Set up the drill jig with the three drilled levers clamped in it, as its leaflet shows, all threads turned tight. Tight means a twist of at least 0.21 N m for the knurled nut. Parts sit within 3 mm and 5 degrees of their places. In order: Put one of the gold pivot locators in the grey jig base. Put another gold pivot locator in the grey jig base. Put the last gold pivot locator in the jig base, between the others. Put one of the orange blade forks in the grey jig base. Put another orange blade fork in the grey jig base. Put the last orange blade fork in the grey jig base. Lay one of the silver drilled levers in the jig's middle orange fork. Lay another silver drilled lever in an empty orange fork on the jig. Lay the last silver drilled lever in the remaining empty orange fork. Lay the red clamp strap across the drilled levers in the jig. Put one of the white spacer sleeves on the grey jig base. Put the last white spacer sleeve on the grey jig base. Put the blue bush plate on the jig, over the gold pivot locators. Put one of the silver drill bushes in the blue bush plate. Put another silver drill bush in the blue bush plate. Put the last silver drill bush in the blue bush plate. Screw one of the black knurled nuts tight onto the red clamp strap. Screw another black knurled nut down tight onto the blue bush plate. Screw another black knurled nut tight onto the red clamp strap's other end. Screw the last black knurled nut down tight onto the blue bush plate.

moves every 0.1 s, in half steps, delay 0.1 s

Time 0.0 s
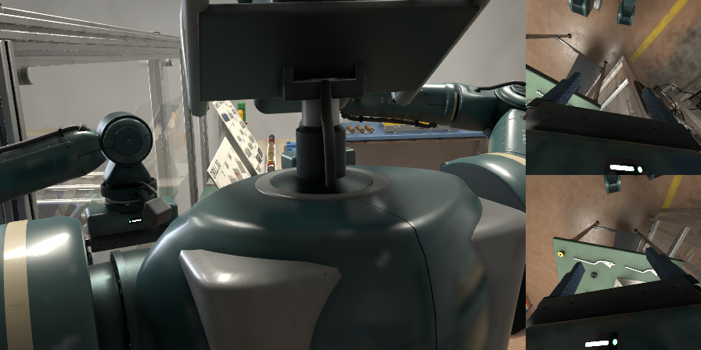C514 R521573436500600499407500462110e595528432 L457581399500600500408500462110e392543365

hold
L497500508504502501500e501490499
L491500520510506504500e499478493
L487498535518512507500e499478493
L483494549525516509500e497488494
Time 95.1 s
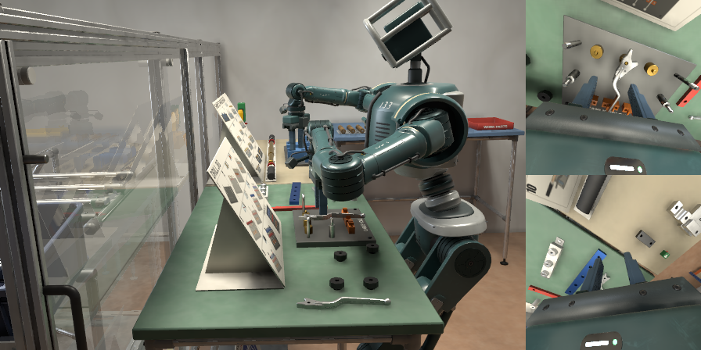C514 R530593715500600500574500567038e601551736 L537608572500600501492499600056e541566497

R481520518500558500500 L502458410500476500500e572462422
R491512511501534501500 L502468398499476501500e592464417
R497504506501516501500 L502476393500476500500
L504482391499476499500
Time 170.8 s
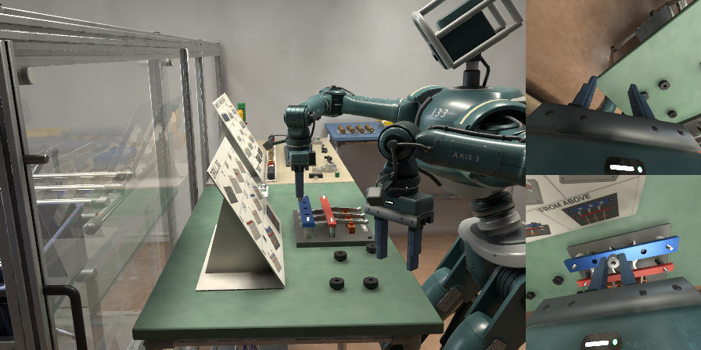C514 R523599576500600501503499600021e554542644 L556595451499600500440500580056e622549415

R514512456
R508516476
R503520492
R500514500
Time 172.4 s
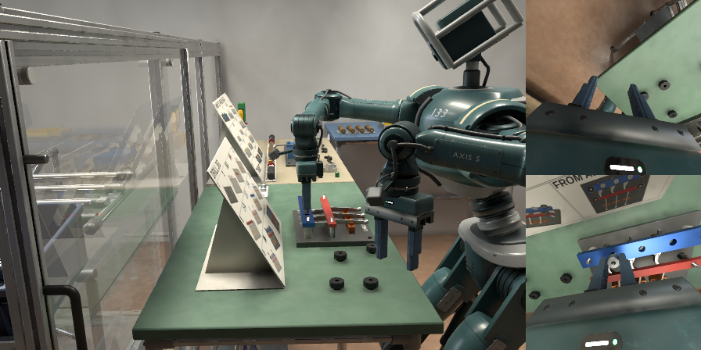C514 R526604566500600500503499600021e550544637 L556595451499600500440500580056e622549415

R500510500
R500510500
R500512500
R500512500
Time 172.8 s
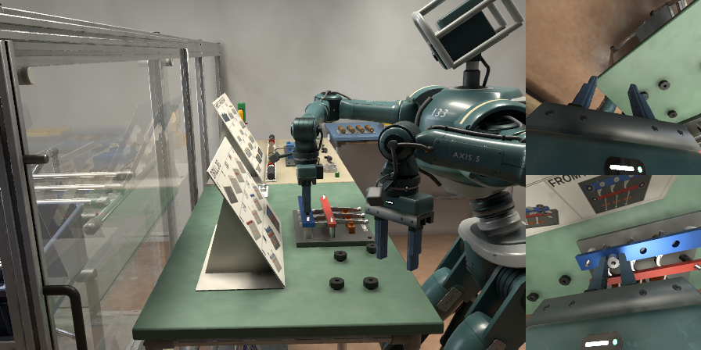C514 R526607566500600500503499600021e550545637 L556595451499600500440500580056e622549415

R500510500
R500506500
R500504500
hold
hold
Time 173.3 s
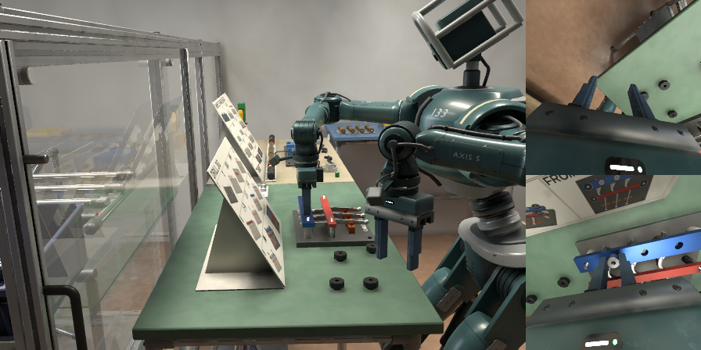C514 R526608566500600500503500600021e550546637 L556595451499600500440500580056e622549415

R500500500
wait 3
R500500500500500500526
R500502500
hold
R499502499
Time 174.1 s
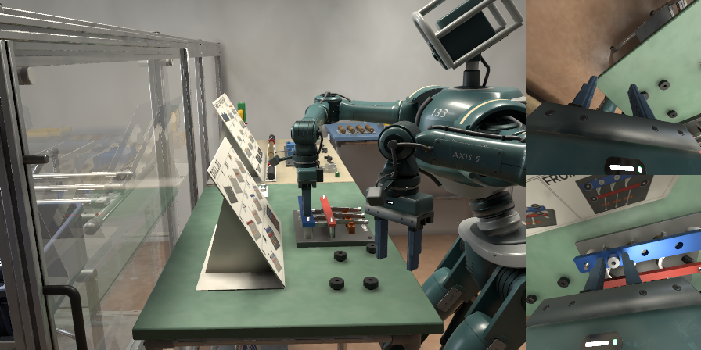C514 R526609566500600500503499600035e550546637 L556595451499600500440500580056e622549415

hold
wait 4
R500496500
R501494501
R501486501
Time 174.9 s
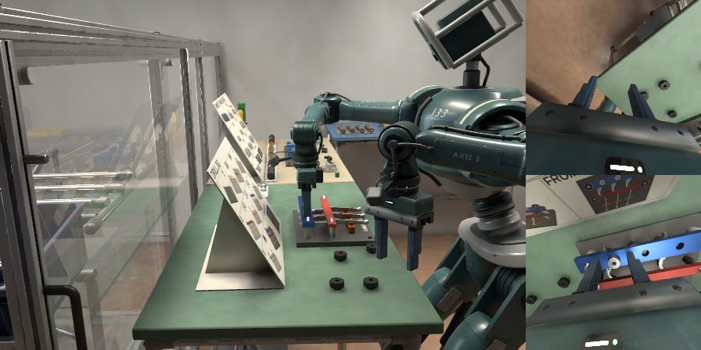C514 R526609566500600501503499600047e550546636 L556595451499600500440500580056e622549415

R498478507
R492474524
R486476544
R480478569
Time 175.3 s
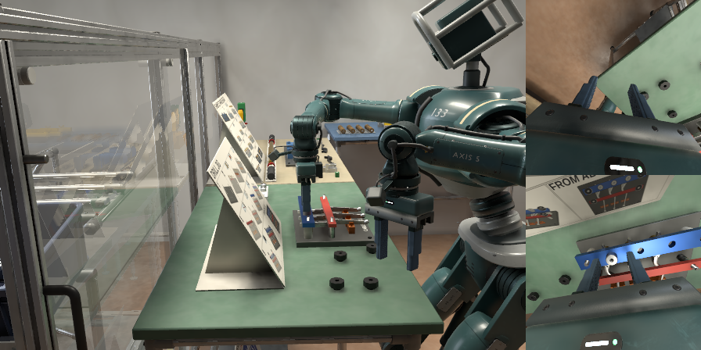C514 R525605568500600500503500600047e551544638 L556595451499600500440500580056e622549415

R476482587
R473486598501500501500
R470490604
R468492605
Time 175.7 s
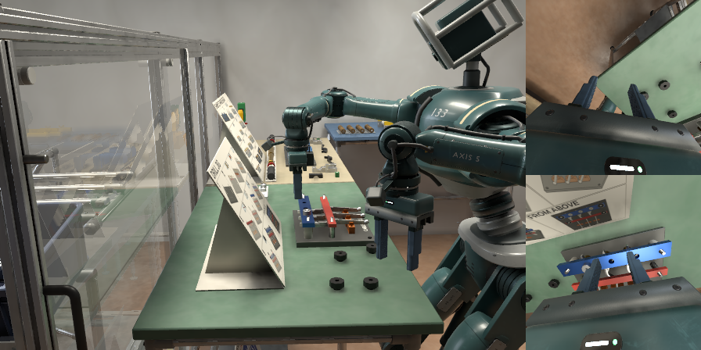C514 R521601585500600500503500600047e558544650 L556595451499600500440500580056e622549415

R468494605
R470498607
R470500607e536502537
R471502606e533500532
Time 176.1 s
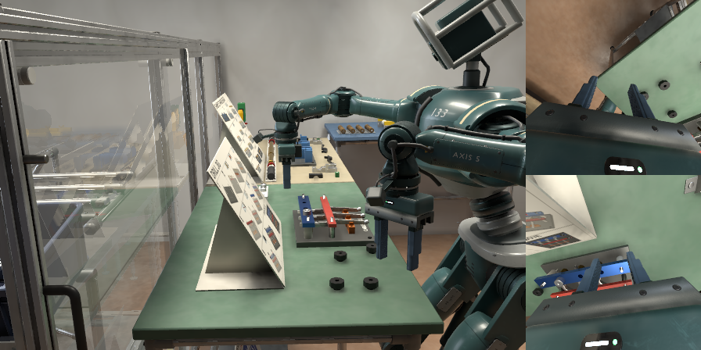C514 R514599607500600500503500600047e566545661 L556595451499600500440500580056e622549415

R470502604e532498527
R470504607
R468502605
R471506606
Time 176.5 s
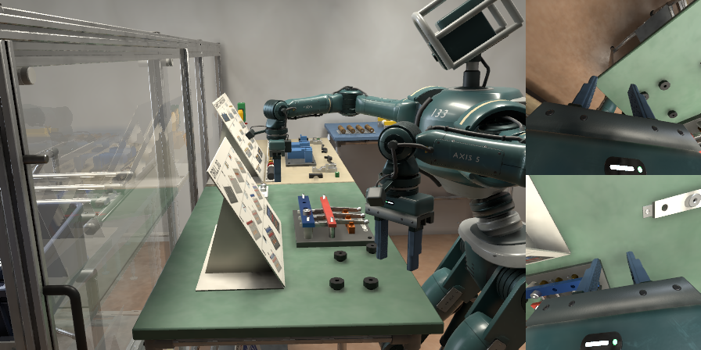C514 R508600630500600500503500600047e573545667 L556595451499600500440500580056e622550415

R470510604
R470512604
R471514597
R476516584
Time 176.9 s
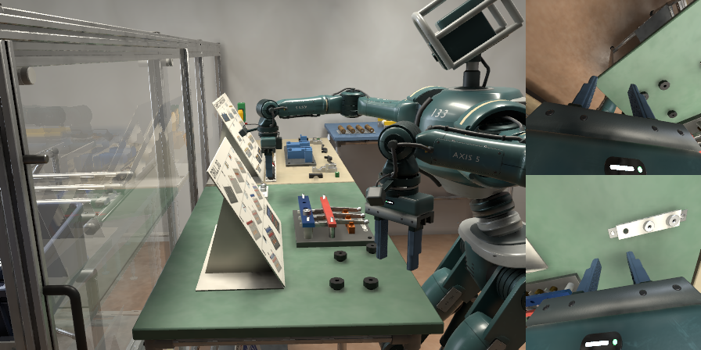C514 R502601652500600500503500600047e575547669 L556595451499600500440500580056e622550415

R479518570500500500500
R482520556
R485522542
R491522525
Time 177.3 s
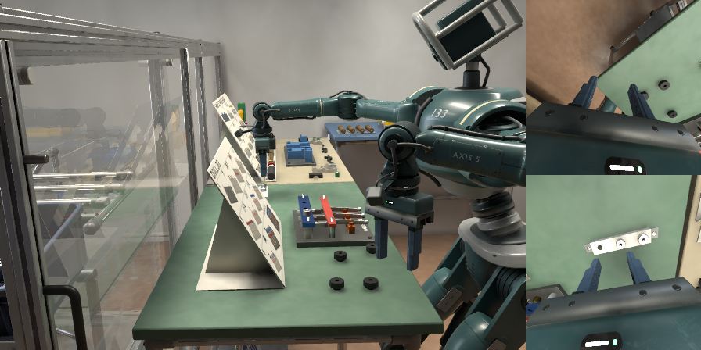C514 R498605668500600500503500600047e573549667 L556595451499600500440500580056e622550415

R497520511
R499514504
R499508501
hold
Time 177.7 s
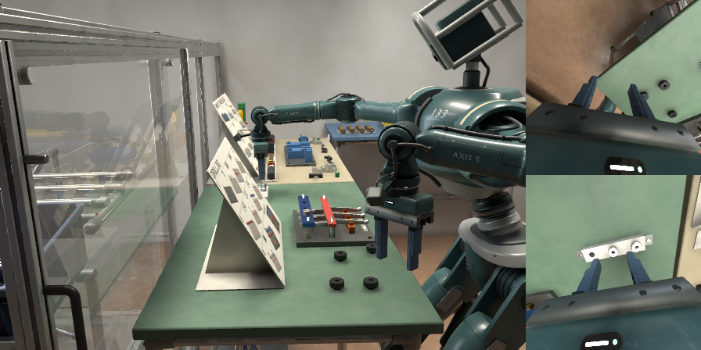C514 R497609671500600500503500600047e571551666 L556595451499600500440500580056e622550415

hold
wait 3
R501500501
hold
hold
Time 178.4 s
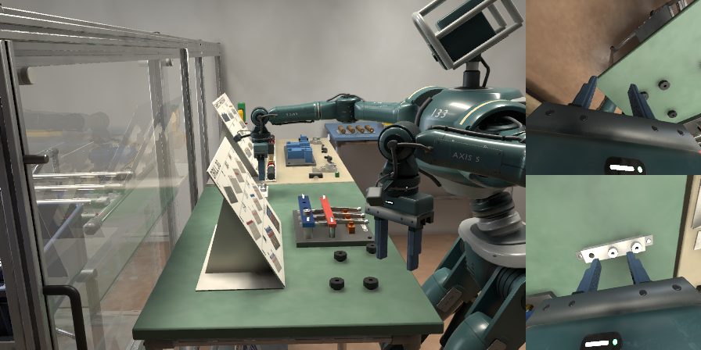C514 R497609671500600500503500600047e571551666 L556595451499600500440500580056e622550415

hold
R501508499
R501518499
R503534500
R503542500
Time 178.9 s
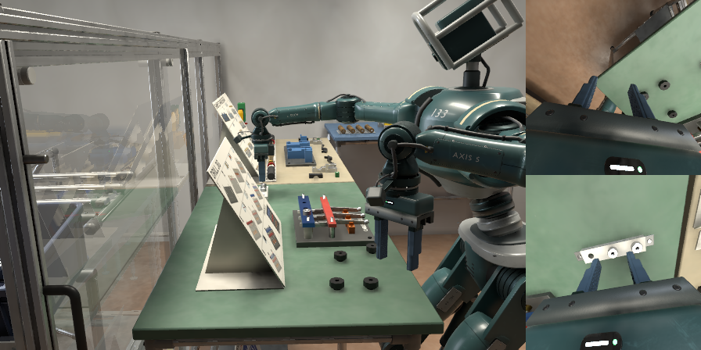C514 R497611671500600500503500600047e572551666 L556595451499600500440500580056e622550415

R501540499
R501530499
R500518500
R500508500
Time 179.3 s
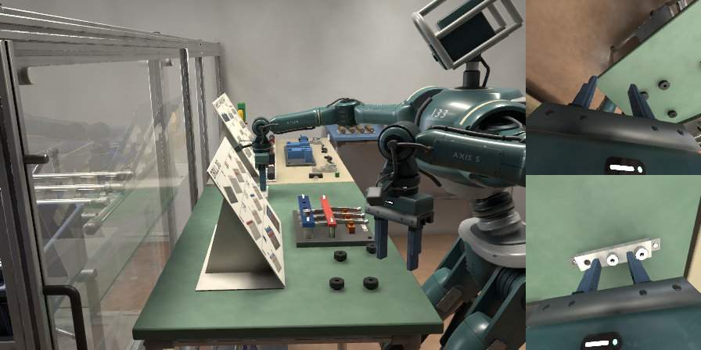C514 R497619671500600500503500600047e572554666 L556595451499600500440500580056e622550415

hold
hold
hold
R500500500500500500460
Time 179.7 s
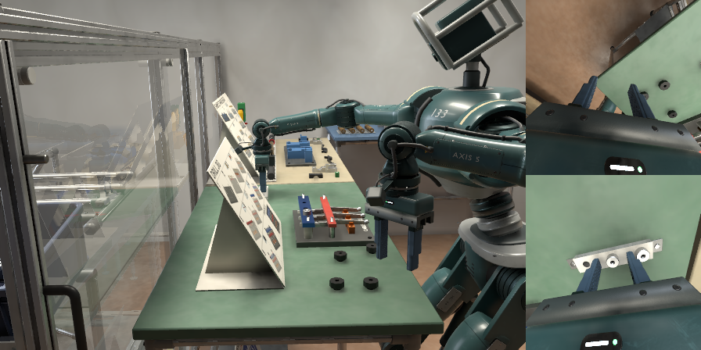C514 R497620671500600500503500600047e571555666 L556595451499600500440500580056e622550415

R500500500500500500460
R500500500500500500460
hold
hold
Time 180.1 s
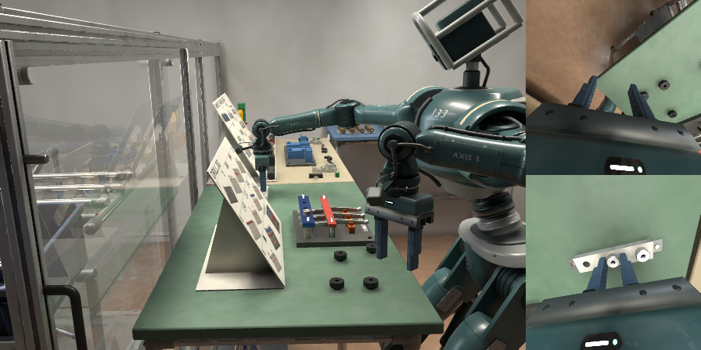C514 R497620671500600500503500600022e571555666 L556595451499600500440500580056e622550415

hold
R500494500
R500486500
R501470496
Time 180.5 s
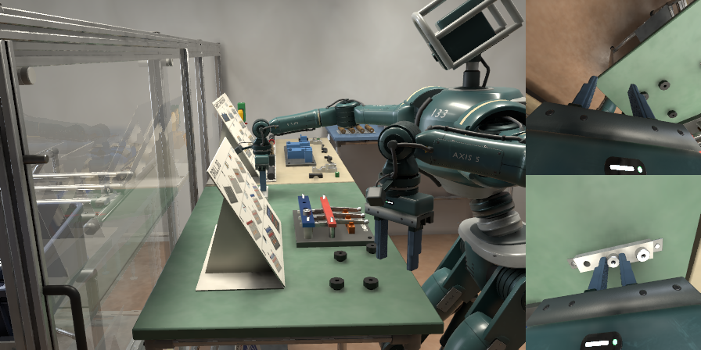C514 R497619671500600500503500600021e571555666 L556595451499600500440500580056e622550415

R505456485
R512452463
R521454438e522472515
R527460416500500500500
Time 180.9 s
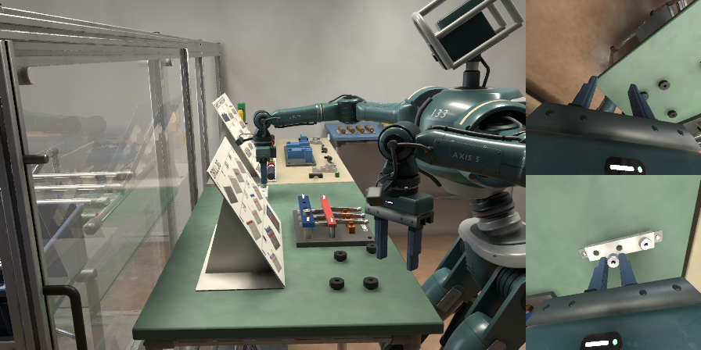C514 R499611666500600500503500600021e573552668 L556595451499600500440500580056e622550415

R532466403
R535474397
R535476395
R536480393
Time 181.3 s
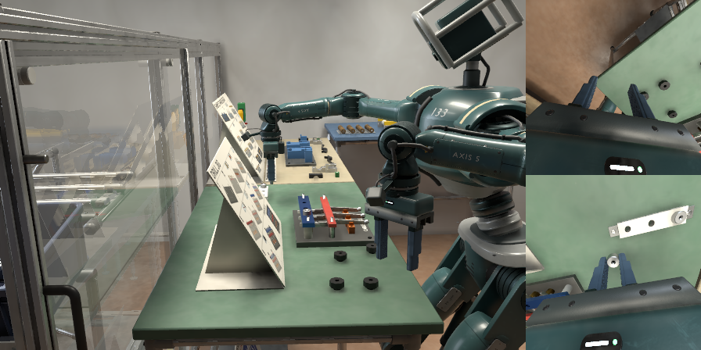C514 R506604645499600501503499600021e576548670 L556595451500600500440500580056e622549415

R535484392
R533486393
R533488393e472488477
R536490393e472482474
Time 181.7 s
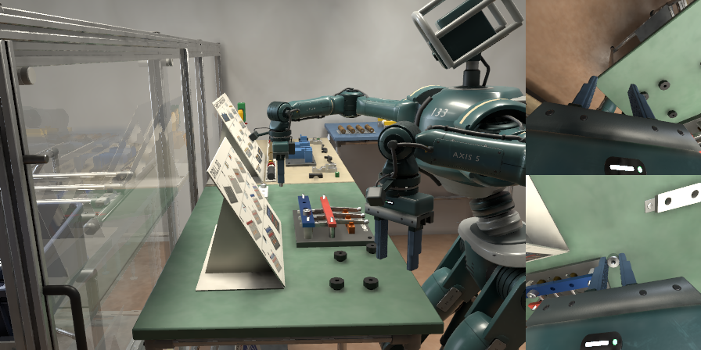C514 R513601623500600501503499600021e574546668 L556595451499600500440500580056e622549415

R536492393e465486467
R535494395500500500500
R535494395
R533500404
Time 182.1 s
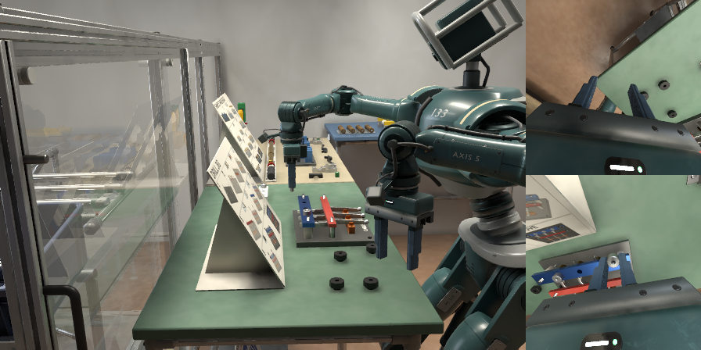C514 R520599601499600501504499600021e566543661 L556595451499600500440500580056e622550415

R527502416
R523504431
R518506444
R513512462
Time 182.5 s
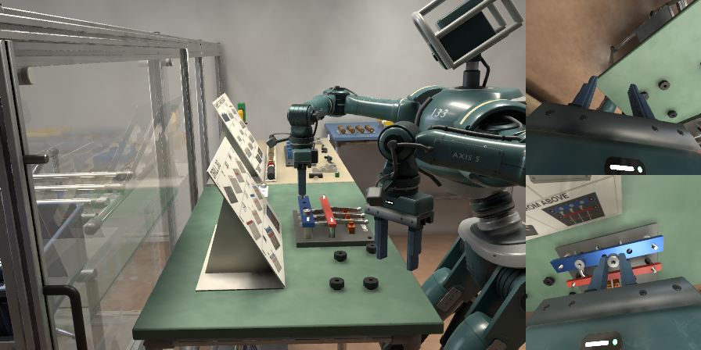C514 R525600584500600501504499600021e559543652 L556595451499600500440500580056e622550415

R506518480
R503518494
R500512500
R499506501
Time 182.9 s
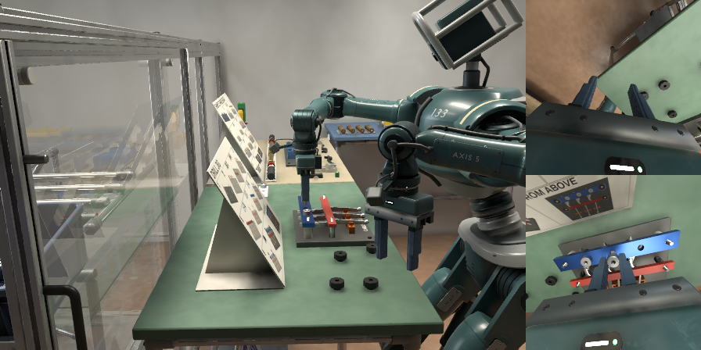C514 R527603580500600501503499600021e556544648 L556595451499600500440500580056e622550415

hold
R500502500
hold
hold
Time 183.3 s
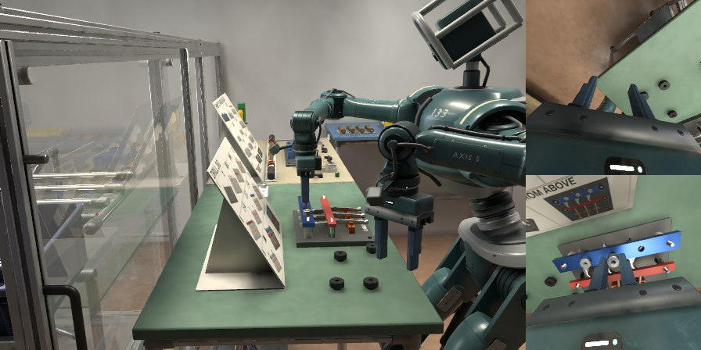C514 R526604580500600501504499600021e556545648 L556595451499600500440500580056e622549415

hold
R500502500
R501506499
R501508499
R501510499
R501510499
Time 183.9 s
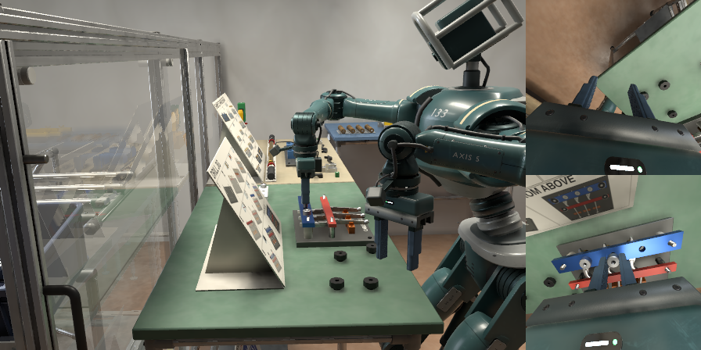C514 R527605580500600501503499600021e556545648 L556595451499600500440500580056e622550415

R500512500
R500512500
R500512500
R500508500
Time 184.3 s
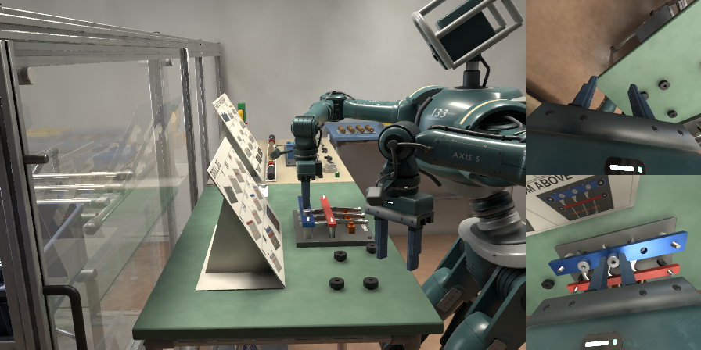C514 R527607580500600501503499600021e556546648 L556595451499600500440500580056e622550415

R500506500
hold
hold
R500500500
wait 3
R500500500500500500526
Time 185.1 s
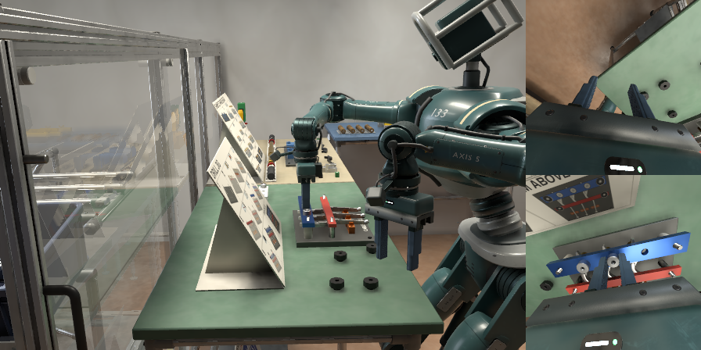C514 R527608580500600501503499600021e556547648 L556595451499600500440500580056e622550415

R500502500
hold
R500502500
hold
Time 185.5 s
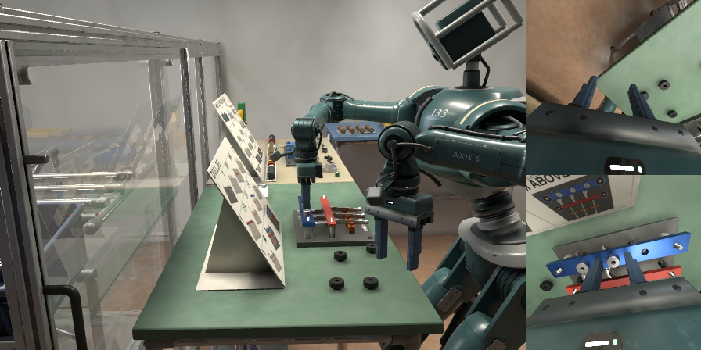C514 R527609580500600501503499600044e556547648 L556595451499600500440500580056e622550415

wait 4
R500496500
R500492500
R500484500
R497478508
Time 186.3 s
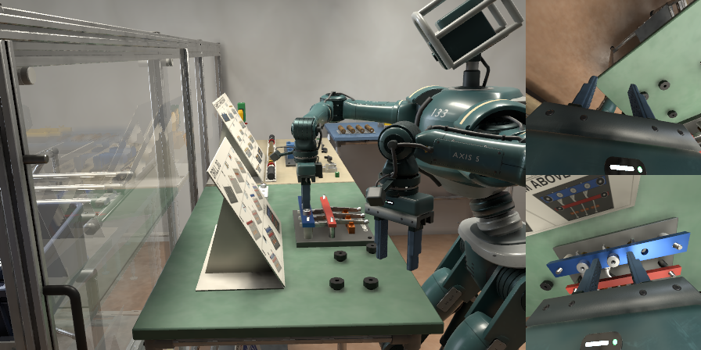C514 R527608580500600501503499600047e556547648 L556595451499600500440500580056e622550415

R491474528
R485476551
R479478573
R474482589
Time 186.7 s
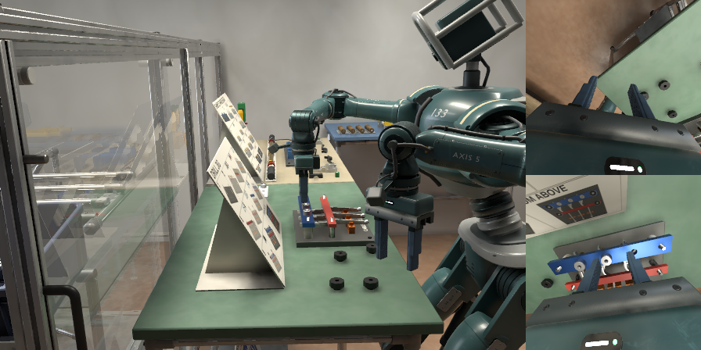C514 R525603585500600501503499600047e559545652 L556595451499600500440500580056e622549415

R471488600
R470492604
R468494605
R470496604
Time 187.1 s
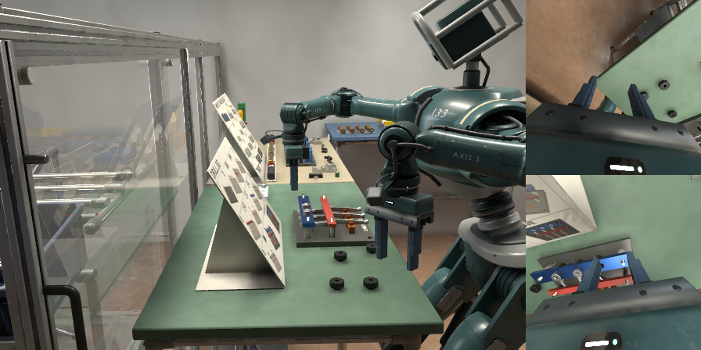C514 R520600605500600500503500600047e568545663 L556595451499600500440500580056e622549415

R470498604e536496529
R470500604
R468500605500500500500
R470502604
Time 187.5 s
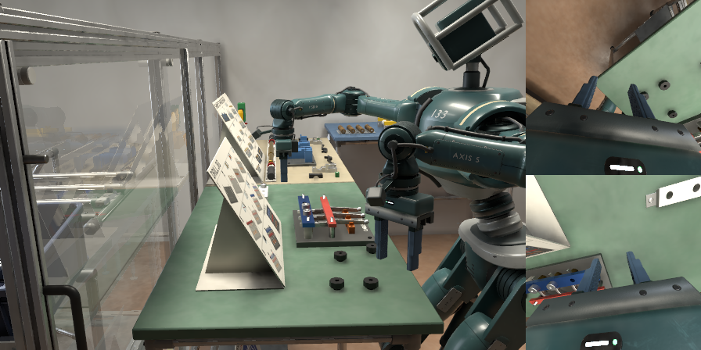C514 R513599627500600500503500600047e575545669 L556595451499600500440500580056e622550415

R470504604
R470506604
R470508604
R470510604501500499500
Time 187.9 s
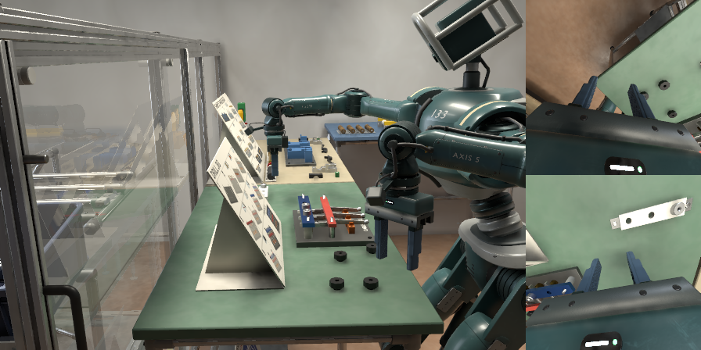C514 R507600649500600500503500600047e579547671 L556595451499600500440500580056e622550415

R470512601
R473516593
R476518582
R479520567
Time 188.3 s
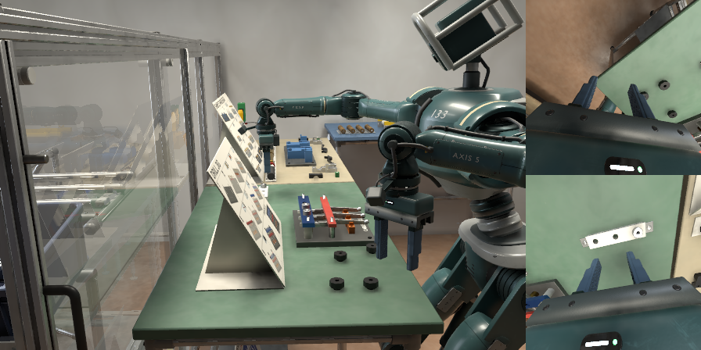C514 R501603671501600500503500600047e576549669 L556595451499600500440500580056e622550415

R482520551
R488522537500500500500
R493522521
R496520510
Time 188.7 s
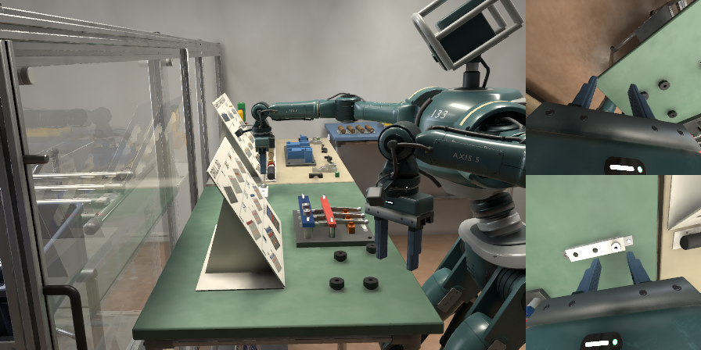C514 R498607683501600500503500600047e570551665 L556595451499600500440500580056e622550415

R497512503
R497506500
hold
hold
